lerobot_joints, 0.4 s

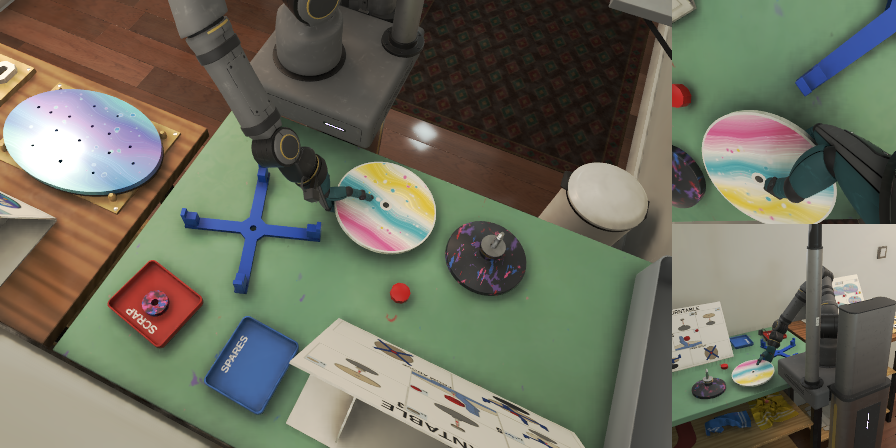R joints 33 50 49 130 5 26 68, 287 227 39, -41 88 -24, 10 -22 -97, 22, tips 13 22 105, 18 57 106, 3 57 105. Torso joints 578. Base. Camera 759 361 851, -44 -18 -88, -42 91 3
{"j1.pos": 33.4, "j2.pos": 49.6, "j3.pos": 48.8, "j4.pos": 130.2, "j5.pos": 4.5, "j6.pos": 25.5, "j7.pos": 68.2, "grip.pos": 27, "thumb_x.pos": 12.8, "thumb_y.pos": 22.2, "thumb_z.pos": 104.7, "index_x.pos": 17.6, "index_y.pos": 56.6, "index_z.pos": 105.6, "middle_x.pos": 3.4, "middle_y.pos": 56.6, "middle_z.pos": 105.2, "t1.pos": 577.5, "forward.pos": 0.0, "left.pos": 0.0, "turn_left.pos": 0.0}

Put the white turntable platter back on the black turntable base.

{"j1.pos": 33.3, "j2.pos": 49.6, "j3.pos": 48.8, "j4.pos": 130.2, "j5.pos": 4.5, "j6.pos": 25.5, "j7.pos": 68.2, "grip.pos": 16, "thumb_x.pos": 12.8, "thumb_y.pos": 29.8, "thumb_z.pos": 104.7, "index_x.pos": 17.5, "index_y.pos": 56.3, "index_z.pos": 105.5, "middle_x.pos": 3.3, "middle_y.pos": 56.0, "middle_z.pos": 105.5, "t1.pos": 577.5, "forward.pos": 0.0, "left.pos": -0.1, "turn_left.pos": 0.0}
